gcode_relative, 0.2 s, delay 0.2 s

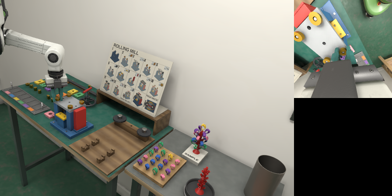R 627 153 155, 0 0 -100, -96 27 0, 23. Base. Camera 179 -851 741, 66 59 -46, 71 -70 12

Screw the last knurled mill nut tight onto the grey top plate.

G91 G1 X0.0 Y0.0 Z0.0 A0.0 B0.0 C-8.9 S0.5
